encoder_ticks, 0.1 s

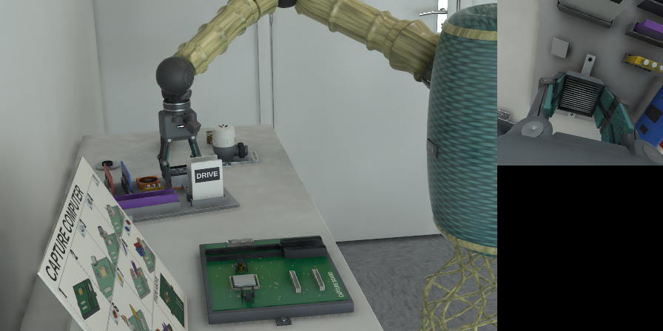R joints 121 44 51 106 -73 -70 -50, 728 -236 43, 0 -1 -100, 98 19 0, 58. Torso joints 521. Camera 766 1522 626, -11 -94 -31, -99 12 -3
3429,2553,2626,3259,1221,1256,1480,58,521

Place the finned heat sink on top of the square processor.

3429,2554,2626,3259,1221,1257,1478,48,521
